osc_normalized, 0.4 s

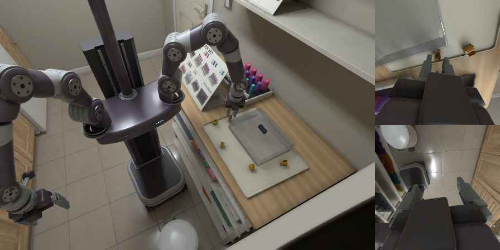R 322 -432 143, 0 0 -100, 0 -100 0, 94. L 242 455 63, 1 1 -100, -57 -82 -1, 28. Base. Camera 705 -101 840, -53 31 -79, 51 86 0

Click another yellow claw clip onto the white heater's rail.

[-0.001, -0.002, -0.001, 0.000, 0.000, 0.000, -1.00, -0.005, 0.014, -0.121, 0.000, 0.000, 0.000, 0.40, 0.000, 0.000, 0.000]
